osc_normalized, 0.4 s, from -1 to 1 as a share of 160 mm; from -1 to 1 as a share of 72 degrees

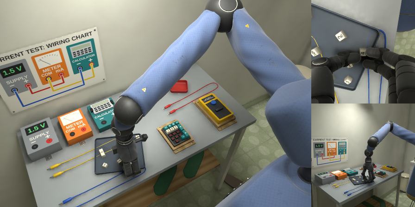R 461 302 15, 0 0 -100, -100 -1 0, 6, tips 0 -16 159, 15 15 160, -15 10 160. Camera -62 420 954, 62 -28 -74, -40 -92 1

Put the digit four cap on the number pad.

[0.000, -0.006, 0.020, 0.000, 0.000, 0.003, 1.00, 0.000, 0.009, -0.004, 0.000, -0.007, -0.002, 0.000, -0.007, -0.005]
